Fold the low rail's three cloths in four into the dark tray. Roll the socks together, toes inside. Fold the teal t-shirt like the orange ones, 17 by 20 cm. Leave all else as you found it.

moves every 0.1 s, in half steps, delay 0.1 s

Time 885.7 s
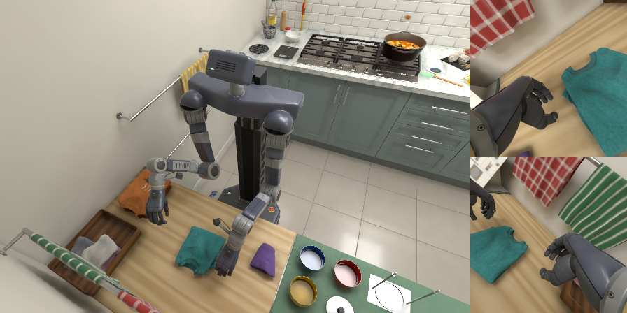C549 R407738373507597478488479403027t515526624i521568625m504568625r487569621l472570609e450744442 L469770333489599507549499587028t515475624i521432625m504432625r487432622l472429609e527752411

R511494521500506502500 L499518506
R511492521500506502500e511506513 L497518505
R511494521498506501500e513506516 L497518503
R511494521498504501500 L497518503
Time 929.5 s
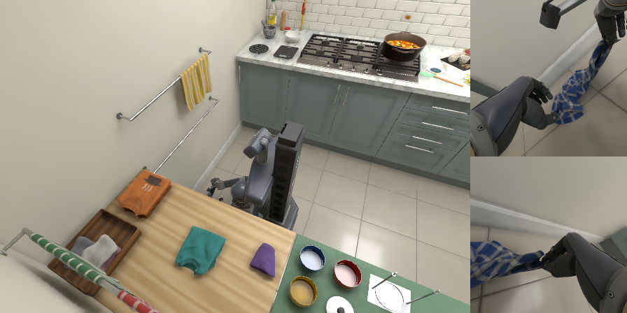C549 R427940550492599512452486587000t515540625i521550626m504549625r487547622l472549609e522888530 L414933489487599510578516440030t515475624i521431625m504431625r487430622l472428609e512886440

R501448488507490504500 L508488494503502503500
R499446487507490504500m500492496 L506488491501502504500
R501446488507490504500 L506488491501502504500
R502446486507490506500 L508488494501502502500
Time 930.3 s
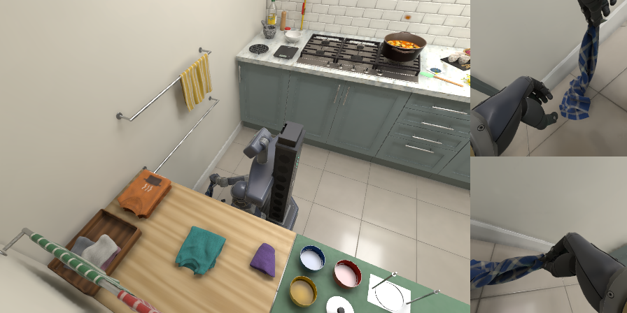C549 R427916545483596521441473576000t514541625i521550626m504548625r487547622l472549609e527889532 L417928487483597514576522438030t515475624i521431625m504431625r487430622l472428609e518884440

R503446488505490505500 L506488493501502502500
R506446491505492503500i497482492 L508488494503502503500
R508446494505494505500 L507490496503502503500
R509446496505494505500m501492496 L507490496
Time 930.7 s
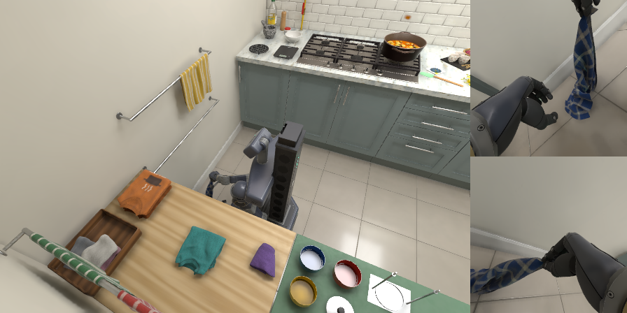C549 R427904542478595524436468570000t514541625i522550625m504548625r487547622l472549609e528889532 L418925485481597516574525437030t515475624i521431625m504431625r487430622l472428609e520883439

R511448499507494506500 L507490498501502502500
R511446499507496506500i496483492 L507492498503502505500
R511446497505496505500 L505490495
R511446497504494507500 L507490496501502502500
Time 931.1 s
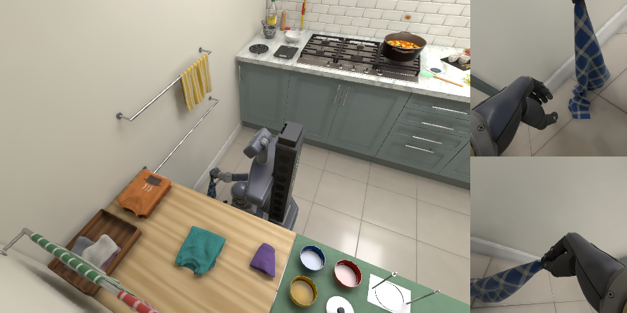C549 R429892542473593527435462566000t515542625i523549625m505549626r487547622l472549609e528889532 L420924485479596518572528437030t515475624i521431625m504431625r487430622l472428609e522882438

R511446499504494507500 L507490498503502503500
R511446499505496505500 L507492498
R511446497505496505500 L507490496501502502500
R511446497507494506500e495498488 L507490496503502503500
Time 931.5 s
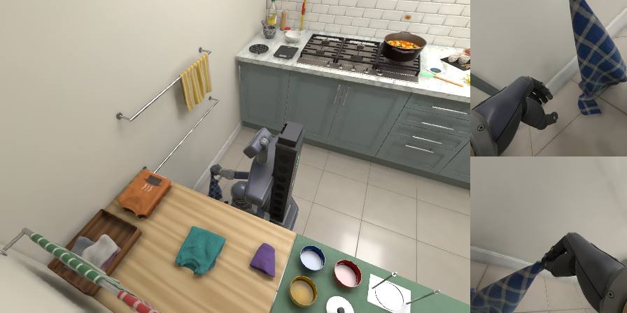C549 R432880541468590529434457562000t514542624i522549625m505549626r487547622l472549609e528889532 L421922484478595520571530437030t515475624i521431625m504431625r487430622l472428609e524881438

R511446499507494506500 L507490498503502503500
R511448497505494505500 L507492498501502502500
R511446499505496505500 L507490496501502502500
R511446499505496505500 L507490496503502503500
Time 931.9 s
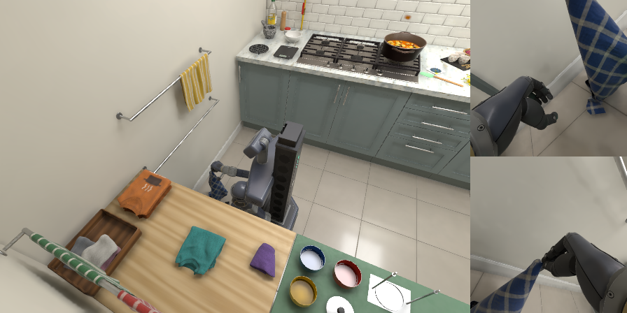C549 R434868541463588531433452557000t514542625i522549625m505549626r487547622l472549609e526888530 L422920483476595522570533436030t515475624i521431625m504431625r487430622l472428609e526880437

R511446497504494507500 L507490498503502503500
R511446497506494508500 L507490498501502502500
R511446497507494506500 L507490496501502502500
R511446499505494505500 L507490496503502503500
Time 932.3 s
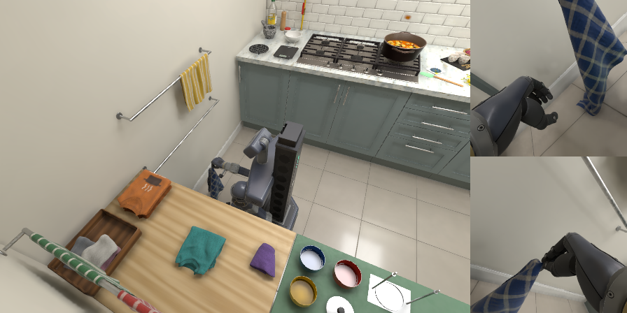C549 R436856540457584533434446552000t514542624i522549625m505549626r487547622l472549609e522887528 L424918483474594524568535435030t515475624i521431625m504431625r487430622l472428609e528879436

R511450499505496505500 L505492497
R507470498 L502494499501500502500
hold
hold
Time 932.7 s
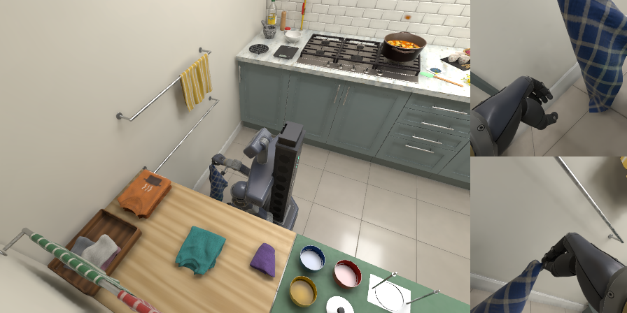C549 R437846540454582534434443548000t514542624i521549625m505549626r487547622l472549609e517886525 L425916482473593526567537436030t515475624i521431625m504431625r487430622l472428609e529878435

hold
hold
R502498500
R502494500 L500494500
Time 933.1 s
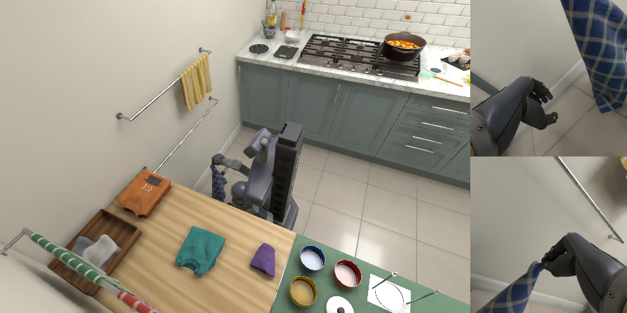C549 R437846540454582534434443548000t514542624i521549625m505549626r487547622l472549609e517886525 L425916482473593526567538436030t515475624i521431625m504431625r487430622l472428609e529878435

R502486500e504488499 L500486500e501488504
R500480500e506480500 L502480500e501478504
R500474500e506474501 L502476500e500472500
R502470500e503470503 L502470499e500470500
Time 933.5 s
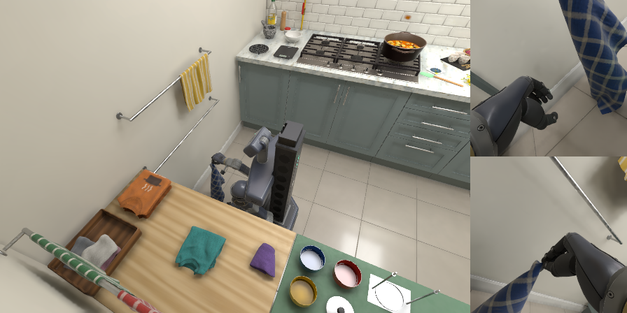C549 R437844540454582534434442548000t514542624i521549625m505549626r487547622l472549609e517883524 L425913482473593526567538436030t515475624i521431625m504431625r487430622l472428609e529875436

R502462499e501464502 L500462498e500464500
R500458498e500460500 L500458500e498460500
R500452500e497456497 L500452500e498460500
R502446500e491456494 L500446500e500460502
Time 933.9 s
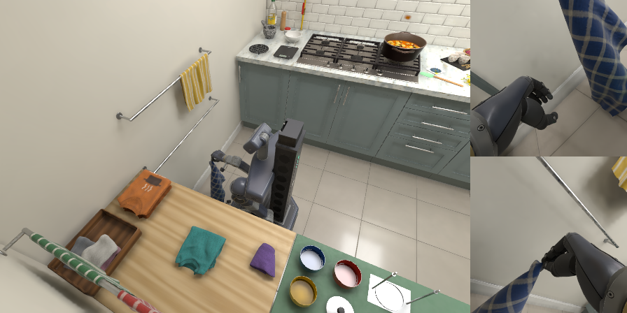C549 R437836540454582534434443548000t514542624i521549625m505549626r487547622l472549609e517875524 L425905482473593526567538436030t515475624i521431625m504431625r487430622l472428609e529867436

R502450500e495458497 L502450500e500460502
R502458500e502460500 L502458500e500460500
R502458500e502460500 L500460500e498460500
R502458499e502460500 L500458500e498460500
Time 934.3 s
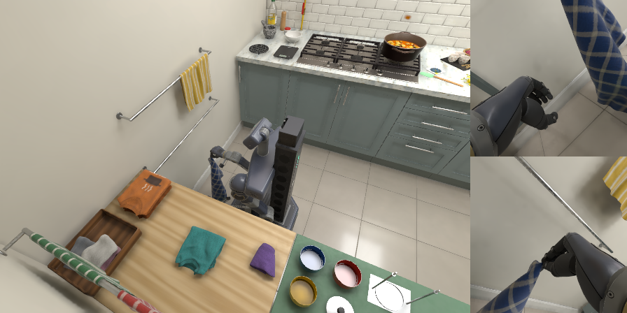C549 R437825540454582534434443548000t514542624i521549625m505549626r487547622l472549609e516865523 L425895482473593526567538436030t515475624i521431625m504431625r487430622l472428609e530858436

R500458498e502460500 L500458500e500460500
R500458500e501460502 L502458500e500460500
R502460500e503460503 L502460500e500460500
R502458500e502460500 L500458500e500460500
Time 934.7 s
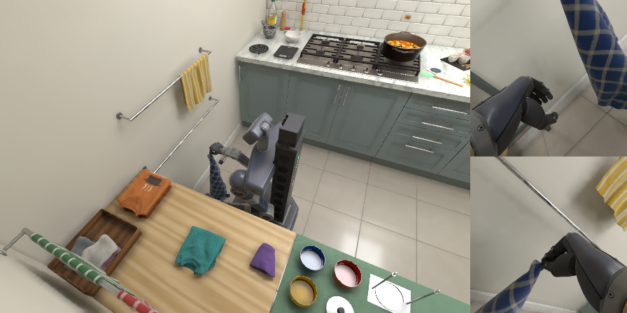C549 R437816540454582534434442548000t514542624i521549625m505549626r487547622l472549609e515856523 L425885482473593526567538436030t515475624i521431625m504431625r487430622l472428609e529849436

R502456500e500460500 L500456500e498460500
R502458499e502460500 L500458500e500460500
R502460499e503462503 L502460500e500460500
R500458500e500460500 L502458499e500460500
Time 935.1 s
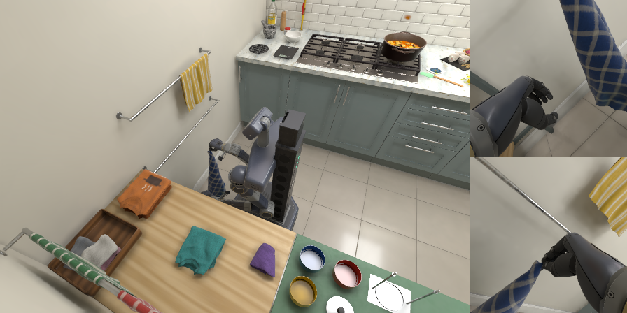C549 R437806540454582534434443548000t514542624i521549625m505549626r487547622l472549609e516847523 L425876482473593526567538436030t515475624i521431625m504431625r487430622l472428609e529840436

R500458500e500460500 L502458499e500460500
R502460500e504460501 L500460500e498460500
R502460500e505462503 L500462500e498460500
R502456500e502460500 L502458500e500460500
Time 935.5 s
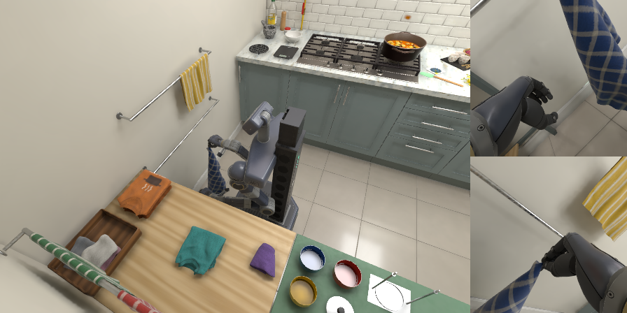C549 R437797540454582534434443548000t514542624i521549625m505549626r487547622l472549609e516838523 L425867482473593526567538436030t515475624i521431625m504431625r487430622l472428609e529830436

R502458500e502460500 L502456500e500460500
R502460499e503460503 L502458500e500460500
R502458499e502460500 L500458500e500460500
R502458500e502460500 L500460500e500460500
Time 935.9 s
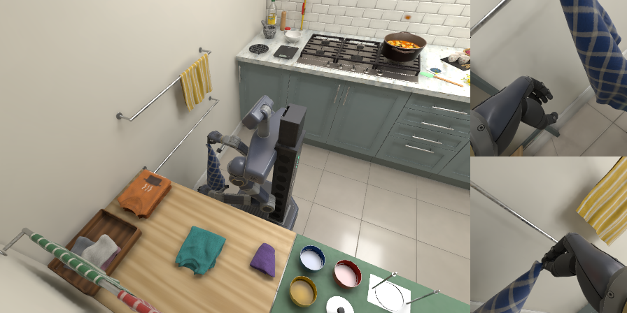C549 R437788540454582534434443548000t514542624i521549625m505549626r487547622l472549609e516829523 L425858482473593526567538436030t515475624i521431625m504431625r487430622l472428609e529821436

R502456500e500460500 L502458500e500460500
R502456500e498460500 L502456500e500460500
R502458500e502460500 L502458499e500460500
R502460499e502460500 L500460498e500460500
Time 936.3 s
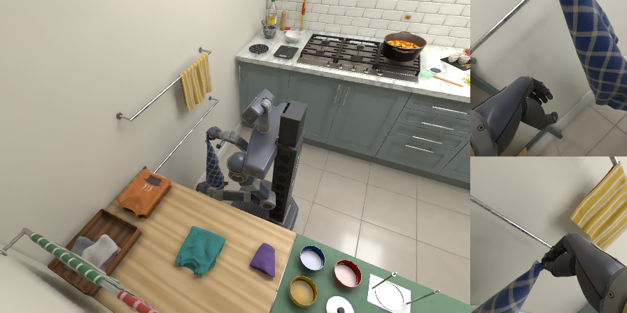C549 R437779540454582534434443548000t514542624i521549625m505549626r487547622l472549609e515819523 L425849482473593526567538436030t515475624i521431625m504431625r487430622l472428609e529812436

R502458499e502460500 L500460500e498460500
R500458500e501460502 L500458500e498460500
R500456500e500460500 L502456500e500458500
R502458500e504460501 L502458500e500460500
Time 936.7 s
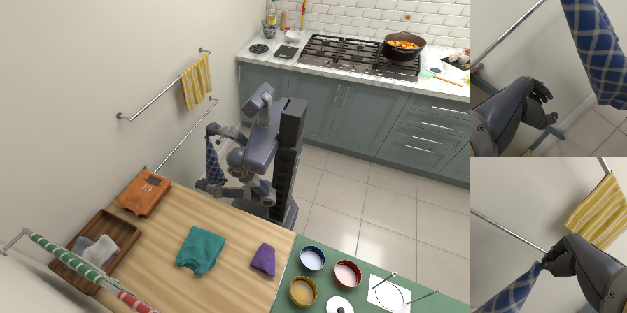C549 R437770540454582534434443548000t514542624i521549625m505549626r487547622l472549609e516810523 L425840482473593526567538436030t515475624i521431625m504431625r487430622l472428609e529803436

R502456499e502460500 L502456500e500460500
R502458499e501460502 L502458500e500460500
R502458500e501460502 L502458500e500460500
R502458500e502460500 L502458499e500460500
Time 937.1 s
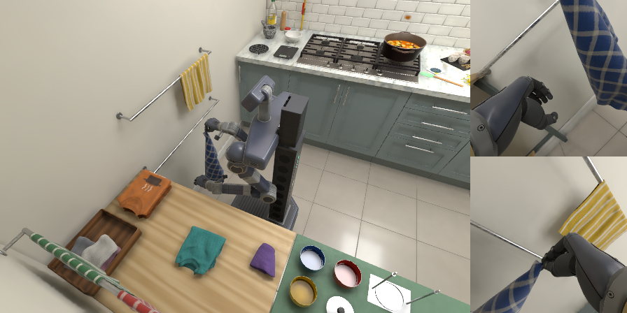C549 R437761540454582534434442548000t514542624i521549625m505549626r487547622l472549609e516801523 L425830482473593526567538436030t515475624i521431625m504431625r487430622l472428609e529794436

R502458500e502460500 L502460499e500460500
R502460500e505462503 L502462500e500460500
R502466500e509462506 L500464500e498460500
R502472499e513466507 L500470500e498462500
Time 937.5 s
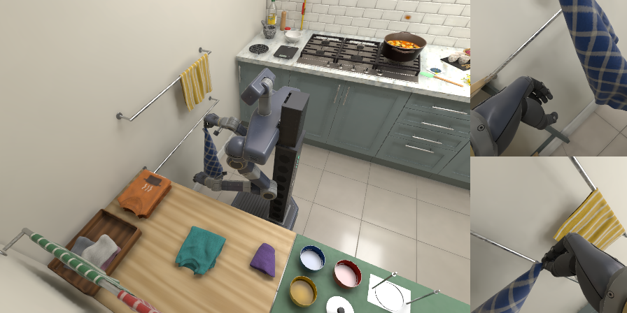C549 R437752540454582534434443548000t514542624i521549625m505549626r487547622l472549609e516792523 L425821482473593526567538436030t515475624i521431625m504431625r487430622l472428609e530784436

R502478499e509476504 L502478500e500472500
R502482500e502486500 L502484500e500484500
R502488500e498492500 L502490499e500494500
hold
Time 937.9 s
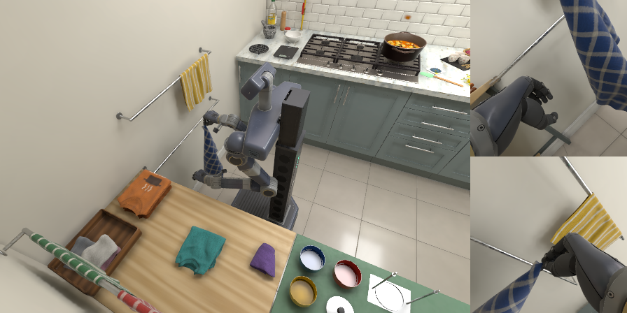C549 R437747540454582534434443548000t514542624i521549625m505549626r487547622l472549609e518786524 L425817482473593526567538436030t515475624i521431625m504431625r487430622l472428609e529778436

hold
hold
hold
hold
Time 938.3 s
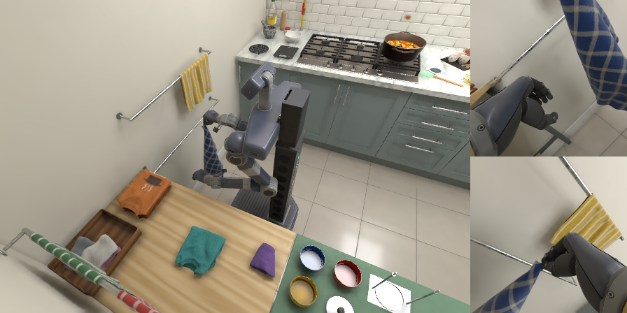C549 R437746540454582534434443548000t514542624i521549625m505549626r487547622l472549609e517786524 L425816482473593526567538436030t515475624i521431625m504431625r487430622l472428609e529778436

hold
hold
R504496499500490502500
R506494500500482502500
R506492501500480500500
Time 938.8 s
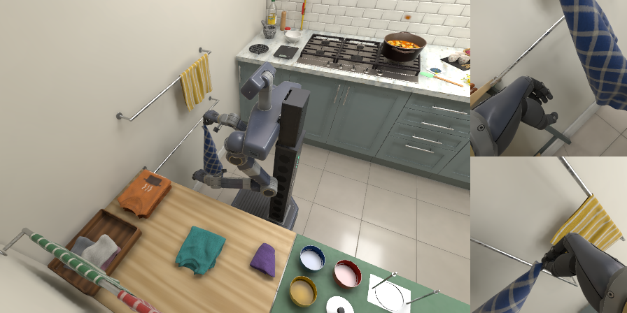C549 R437746540452582533433442546000t514542624i521549625m505549626r487547622l472549609e518786525 L425816482473593526567538436030t515475624i521431625m504431625r487430622l472428609e529778436

R506492501500480500500
R506494501500480500500
R504492501500480500500t505529486
R504492501500480500500
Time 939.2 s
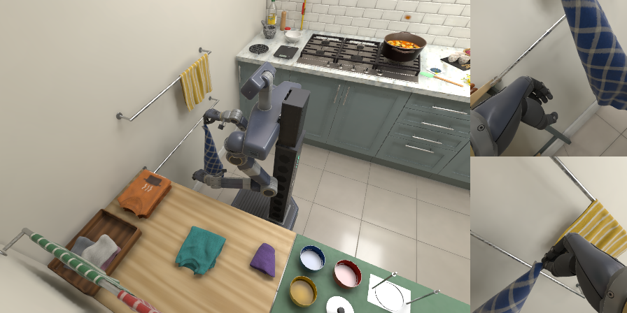C549 R438745540448582525426442536000t514542624i521549625m505549626r487547622l472549609e519787527 L425816482473593526567538436030t515475624i521431625m504431625r487430622l472428609e530778436

R506494501500480502500
R506494500500478502500
R504492499500478500500
R504492501500480500500m500491495
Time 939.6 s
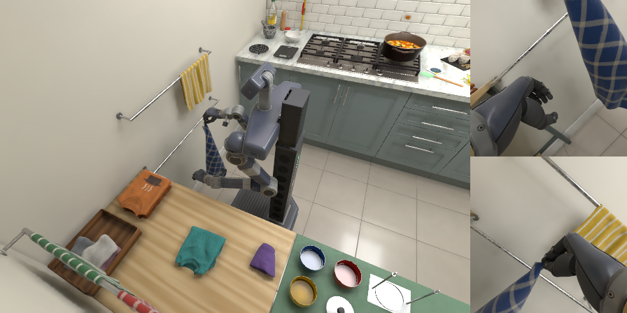C549 R438744540444582516422442523000t513542624i521548625m505549626r487547622l472549609e520787529 L425816482473593526567538436030t515475624i521431625m504431625r487430622l472428609e530778436

R504494501500480500500
R504492501500480500500
R504492501500480502500
R504494499500480502500
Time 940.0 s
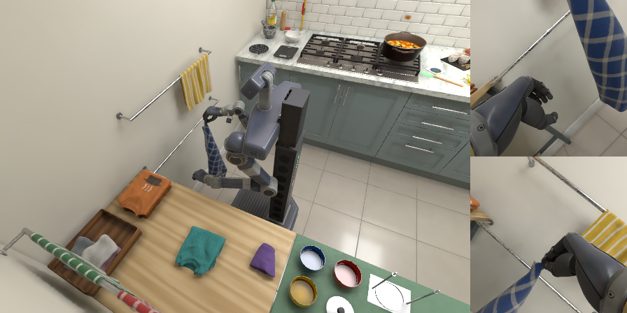C549 R439742540443582508419442511000t513542624i521548625m503549626r487547622l472549609e518787530 L425816482473593526567538436030t515475624i521431625m504431625r487430622l472428609e530778436

R506494500500480500500
R504492501500480500500
R504494501500480500500
R504494501500478500500
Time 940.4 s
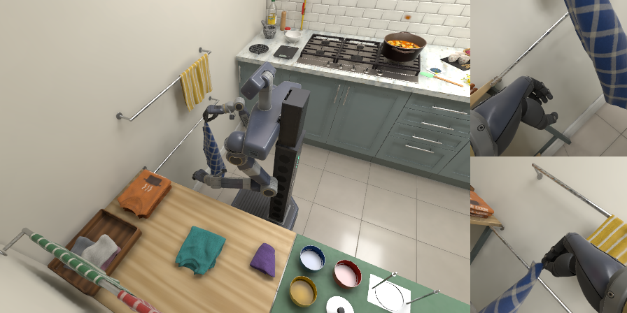C549 R439741539442581499419442498000t512542624i521548625m503549626r487547622l472549609e515786531 L425816482473593526567538436030t515475624i521431625m504431625r487430622l472428609e530778436

R504494501500478500500
R504492501500478500500
R504492499500478500500
R504492499500478500500
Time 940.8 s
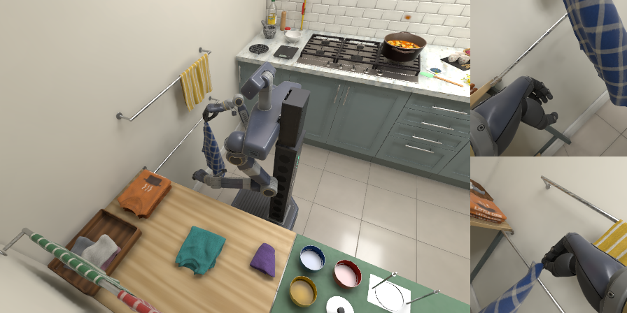C549 R440740539443582489420442485000t512543624i521548625m503550626r487547622l472549609e510784533 L425816482473593526567538436030t515475624i521431625m504431625r487430622l472428609e530778436

R504494501500476500500
R504494501500476500500e470486505
R504492501500478500500
R504492499500478500500
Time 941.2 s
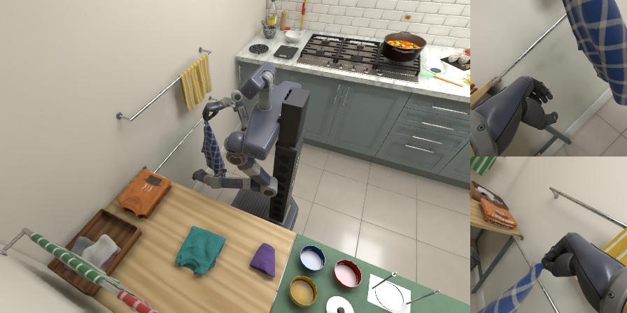C549 R440739539446582479424442471000t512543624i521548625m503550626r487547622l472549609e504782535 L425816482473593526567538436030t515475624i521431625m504431625r487430622l472428609e530777436

R504494501500478500500
R502494500500478500500e480490522
R502494500500476500500e486492531
R504492499500476500500e489492534
